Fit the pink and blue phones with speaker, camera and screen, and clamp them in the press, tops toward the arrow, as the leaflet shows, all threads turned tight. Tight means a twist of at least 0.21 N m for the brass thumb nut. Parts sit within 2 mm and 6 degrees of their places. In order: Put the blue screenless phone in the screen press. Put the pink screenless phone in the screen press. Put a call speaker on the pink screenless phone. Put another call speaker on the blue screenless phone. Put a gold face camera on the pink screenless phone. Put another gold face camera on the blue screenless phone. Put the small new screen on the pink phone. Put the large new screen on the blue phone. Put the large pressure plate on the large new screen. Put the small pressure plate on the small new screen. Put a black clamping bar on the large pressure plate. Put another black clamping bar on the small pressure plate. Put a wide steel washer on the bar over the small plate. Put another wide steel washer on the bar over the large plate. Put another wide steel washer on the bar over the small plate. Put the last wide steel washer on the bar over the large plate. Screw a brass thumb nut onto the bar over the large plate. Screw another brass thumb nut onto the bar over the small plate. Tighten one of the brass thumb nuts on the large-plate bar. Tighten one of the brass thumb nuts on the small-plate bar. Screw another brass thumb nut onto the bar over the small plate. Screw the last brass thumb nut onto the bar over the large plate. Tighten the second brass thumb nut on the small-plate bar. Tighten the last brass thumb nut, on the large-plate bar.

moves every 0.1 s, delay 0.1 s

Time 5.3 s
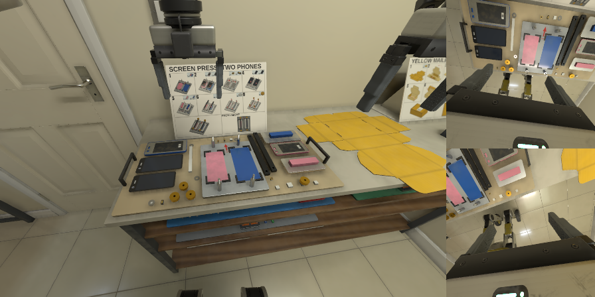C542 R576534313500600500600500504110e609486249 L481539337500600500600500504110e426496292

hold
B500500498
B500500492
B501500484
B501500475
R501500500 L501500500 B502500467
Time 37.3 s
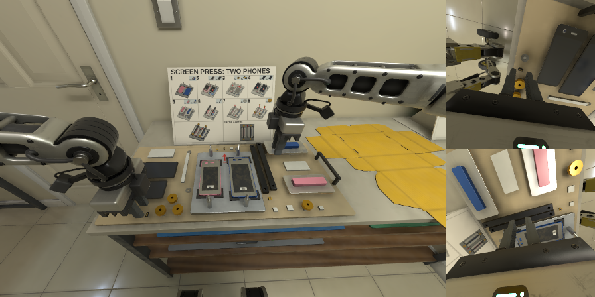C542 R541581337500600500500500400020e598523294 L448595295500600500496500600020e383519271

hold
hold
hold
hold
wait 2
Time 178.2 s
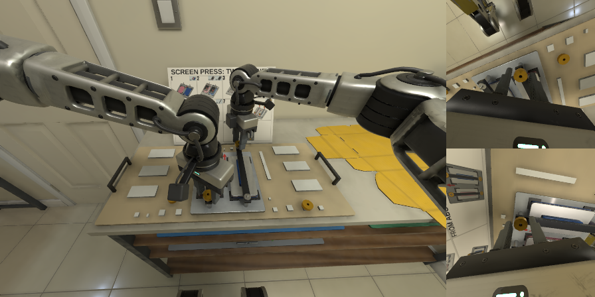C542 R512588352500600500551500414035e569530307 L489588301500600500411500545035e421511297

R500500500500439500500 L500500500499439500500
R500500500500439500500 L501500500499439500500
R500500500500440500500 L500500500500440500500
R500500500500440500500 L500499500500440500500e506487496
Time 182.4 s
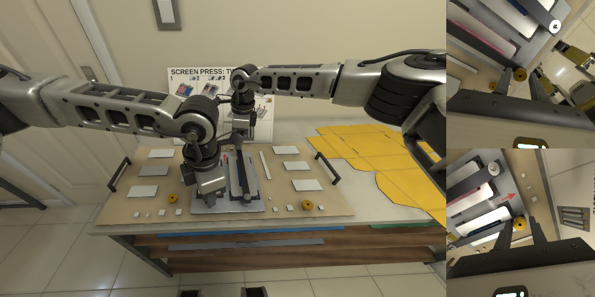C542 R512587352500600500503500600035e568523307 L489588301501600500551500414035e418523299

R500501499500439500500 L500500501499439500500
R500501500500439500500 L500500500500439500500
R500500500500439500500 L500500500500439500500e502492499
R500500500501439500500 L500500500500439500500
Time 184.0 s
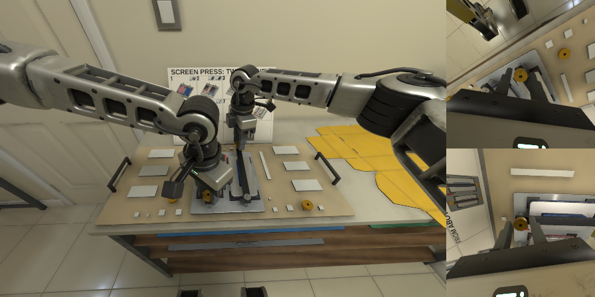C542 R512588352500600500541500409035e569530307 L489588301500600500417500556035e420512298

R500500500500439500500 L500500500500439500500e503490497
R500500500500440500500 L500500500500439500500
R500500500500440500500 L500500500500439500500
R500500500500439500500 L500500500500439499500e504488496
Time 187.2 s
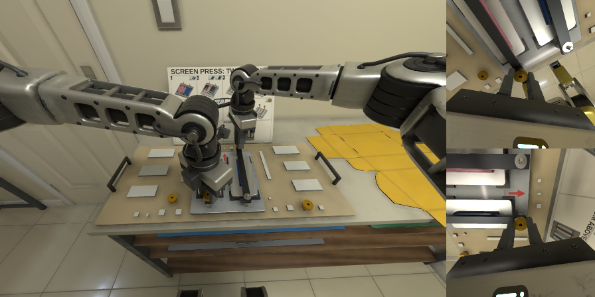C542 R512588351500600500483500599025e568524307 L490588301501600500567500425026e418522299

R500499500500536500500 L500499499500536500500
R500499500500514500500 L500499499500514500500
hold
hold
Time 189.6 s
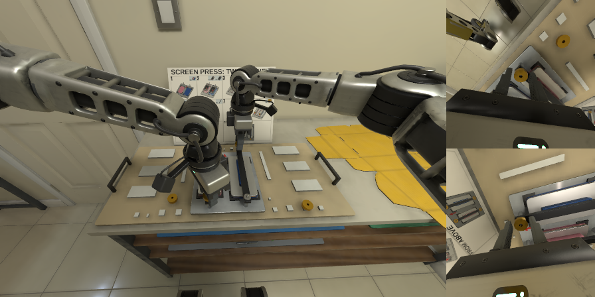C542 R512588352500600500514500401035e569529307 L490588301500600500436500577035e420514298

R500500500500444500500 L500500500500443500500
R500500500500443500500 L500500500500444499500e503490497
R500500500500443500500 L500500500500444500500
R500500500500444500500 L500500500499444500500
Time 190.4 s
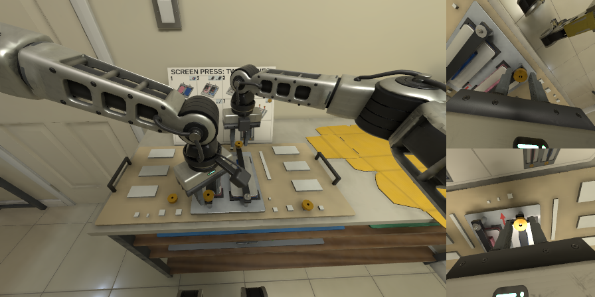C542 R512588352500600500597500523035e569531307 L490588301500600500430500429035e422507296

R500500500500492500500 L500499500500491500500
R500500500500535500500 L500500500500534500500
R500500500500556500500 L500500500500557500500
R500500500500561500500 L500500500500561500500
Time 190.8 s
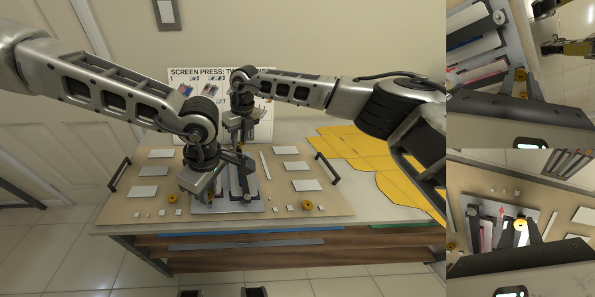C542 R512588352500600500593500538027e569531307 L489588301500600500442500419025e423506296

R500500500500561500500e500495500 L500500500500561500500e497508502
R500500500500561500500 L500500500500561500500
R500500500501561500500 L500500500500561500500
R500500500500561500500 L500500500500561500500
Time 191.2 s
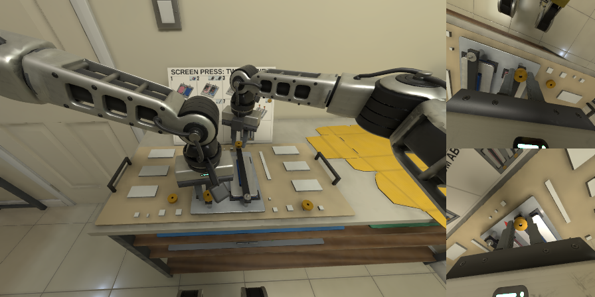C542 R512588352500600500588500452027e569530307 L489588301500600500400500495025e421510297

R500500500500561500500 L500500500500561500500e498508502
R500500500500561500500 L500500500501561500500
R500500500500561500500 L500500500501561500500
R500500500500561500500 L500500500500561500500
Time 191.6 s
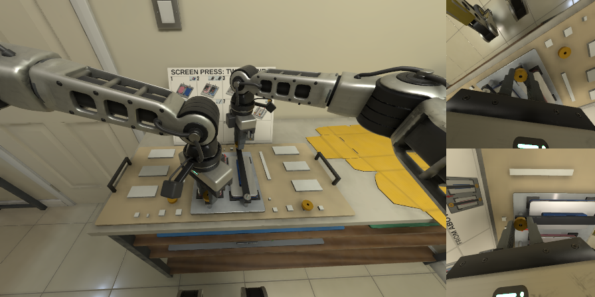C542 R512588352500600500517500401027e569529307 L489588301500600500434500575025e420514298

R500500500500561500500 L500500500500561500500e498505501
R500500501500561500500 L500500500500561500500
R500500501500561500500 L500500500500561500500
R500500501500561500500 L500499500500561500500
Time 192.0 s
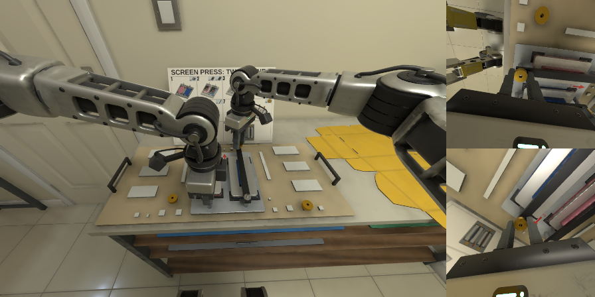C542 R512588352500600500434500425027e569529307 L489588301500600500517500598025e419517299

R500500500500561500500e499494499 L500499500500561500500e499505501
R500500500500561500500 L500499500500561500500
R500500500500561500500 L500499500501561500500
R500500500500561500500 L500499500501561500500e499503500
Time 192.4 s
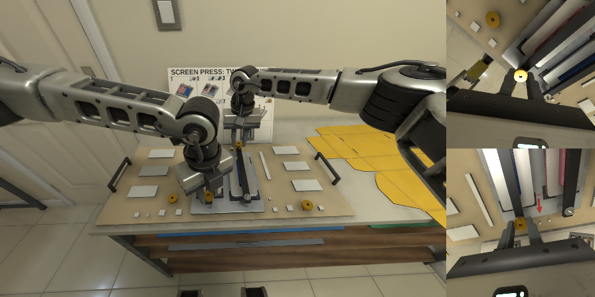C542 R512588352500600500400500505025e569527307 L489588301500600500588500548025e419520299

R500500500500561500500 L500499500500561500500
R500500500500561500500 L500499500500561500500
R500500500500561500500 L500499500500561500500e498502500
R500500500500561500500 L500499500500561500500
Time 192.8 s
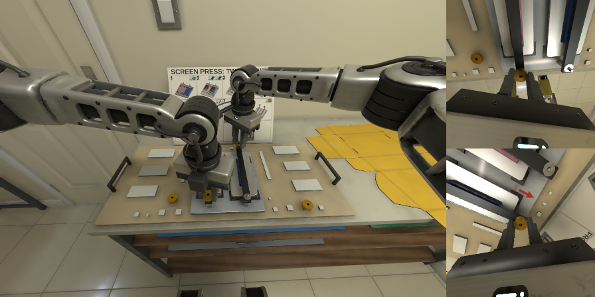C542 R512588352500600500442500581025e569525307 L489588301500600500592500461025e418522299

R500500500500561500500 L500499500500561500500
R500499500500557500500 L500499500500557500500
R500499500500536500500 L500499500500536500500
R500499501500514500500 L500499500500514500500
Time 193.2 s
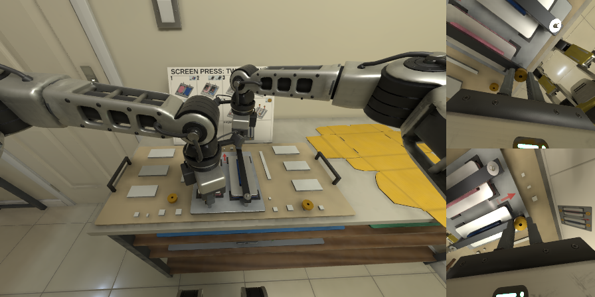C542 R512588352500600500525500597025e569524307 L489588301500600500529500404025e418524300

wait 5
L500498499
hold
hold
R500500500
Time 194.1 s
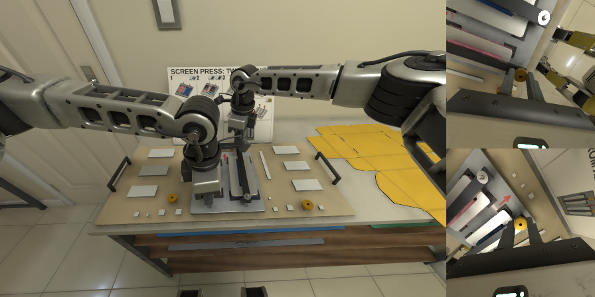C542 R512588351500600500537500593025e568524307 L489588301500600500518500402025e418524299

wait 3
R500500500500475500510 L500499500500475500510
R500500501500450500500 L500499500500451500500
R500501500500440500500 L500499500500441500500
R500501500500439500500 L500500499500440500500e499493499
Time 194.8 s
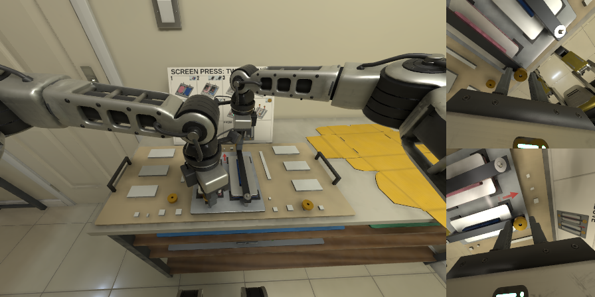C542 R512588352500600500492500600035e569525307 L490588301500600500559500419035e418524300

R500500500500439500500 L500501499500439500500
R500499500500439500500 L500500500500440500500
R500500500500439500500 L500500501500440500500
R500500500500439500500 L500500500500440500500
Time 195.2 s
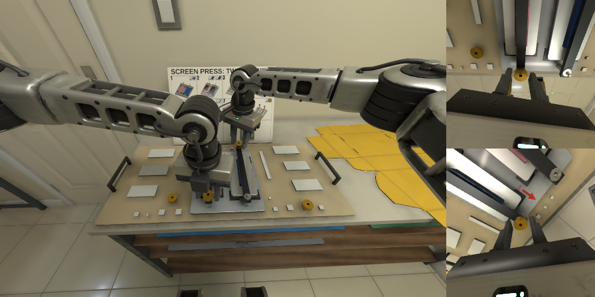C542 R512588352500600500417500555035e569526307 L489587301500600500600500495035e418522299

R500500500500440500500 L500500500500440499500e501494499
R500500500501440500500 L500500500500440499500
R500500500501439500500 L500500500499439499500
R500500500500439500500 L500500500499439500500e502494499
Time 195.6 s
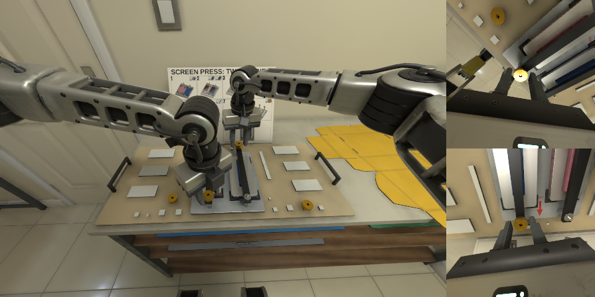C542 R512588352500600500405500470035e569528307 L490588301500600500567499574035e418520299

R500500500500439500500 L500500500500440500500
R500500500500439500500 L500500500500440500500
R500500500500439499500 L500500500500440500500e501493499
R500500500500439500500 L500500500500440500500
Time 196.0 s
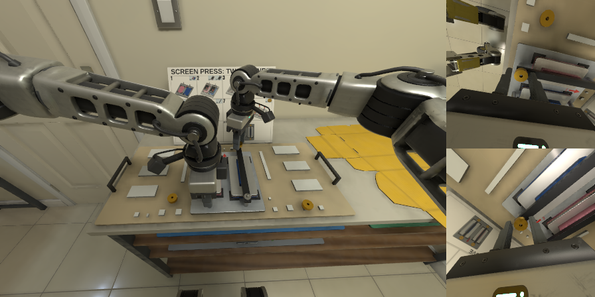C542 R512588352500600500464500407035e569529307 L489588301500600500485500599035e419518299

R500500500500440500500 L500500500500440500500e502491498
R500500500500440500500 L500500500500440500500
R499500500500439500500 L500500500500440500500
R500500500500439500500 L500499500500440500500e502491498
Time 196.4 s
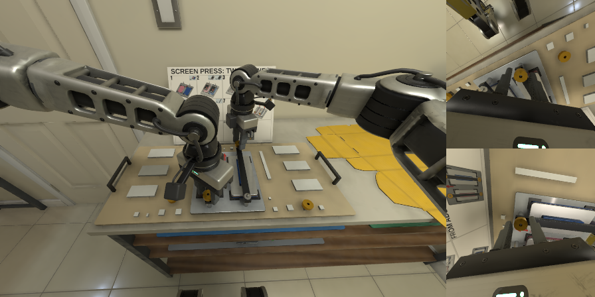C542 R512588352500600500550500413035e569530307 L490588301500600500414500551035e420514298

R501500500500439500500 L500500500499439500500
R501500500500439500500e500497500 L500500500500439499500
R500500500500439500500 L500500500500440500500
R499500500500439500500 L500500500500440500500e505487497
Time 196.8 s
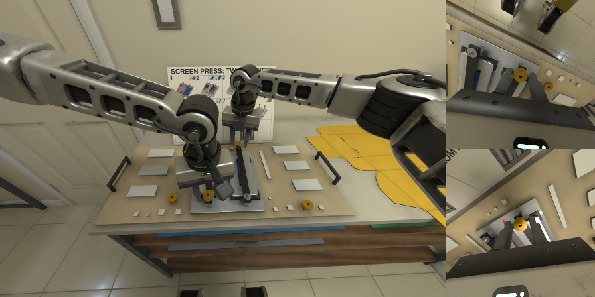C542 R513588352500600500599500485035e570530307 L489587301500600500406500465035e421510297

R500500500500440500500 L501500500500440500500
R500500500500448500484 L500500500500448500484
R500500500500487499500 L500500500499487500500
R500500500500530499500 L500499500500530500500
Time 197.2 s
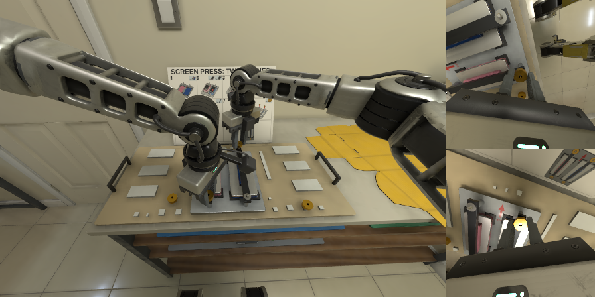C542 R512588352499600500582501558026e569531307 L490588301500600500456500410025e423506296

R500500500500552500500 L500499500500552500500
R500500500501556500500 L500499500500556500500
R500500500501556500500 L500499500500556500500
R500500500500557500500 L500499500500556500500e497505501
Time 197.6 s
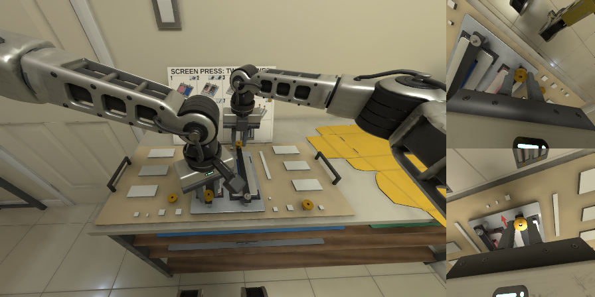C542 R512588352500600500599500489025e569530307 L489588301500600500407500462025e421510297

R500500500500557500500 L500499500500556500500
R500500500500556500500 L500499500500556500500
R500500500500556500500 L500499500500556500500
R500500500500557500500 L500499500500556500500
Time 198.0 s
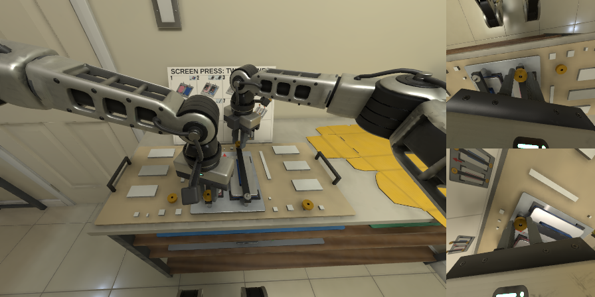C542 R512588352500600500559500419025e569530307 L489588301500600500409500542025e420513298

R500500500500557500500 L500499500500555500500e498505501
R500500500500556500500 L500499500500555500500
R500500500500556500500e499495500 L500499500500556500500
R500500500500557500500 L500499500500556500500
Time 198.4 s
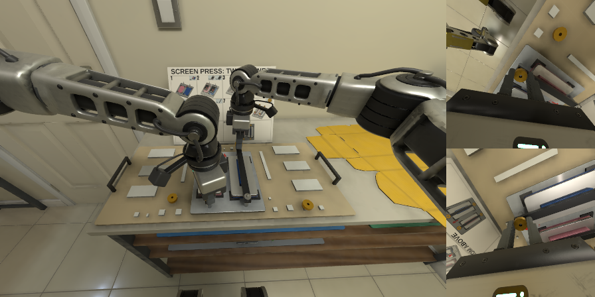C542 R512588352500600500480500402025e569530307 L489588301500600500468500595025e419516298

R500500500500557500500 L500499500500556500500
R500500500500556500500 L501499500500556500500e499505501
R500500500500556500500 L500499499500556499500
R500500501500556500500 L500499499500556499500
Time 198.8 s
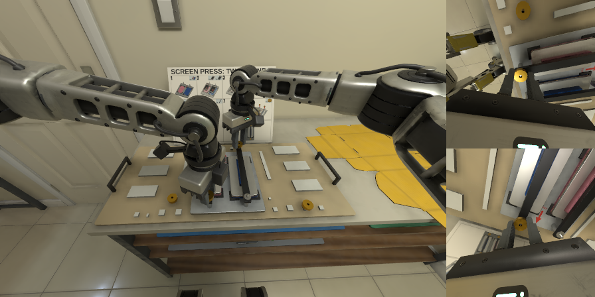C542 R512588352500600500414500449025e569528307 L489588301500600500548500588025e419519299

R500500501500557500500 L500499499500556500500e499501500
R500500501501557500500 L500499499501556500500
R500500501501556500500 L500499499501556500500
R500500501500556500500 L500499499500556500500
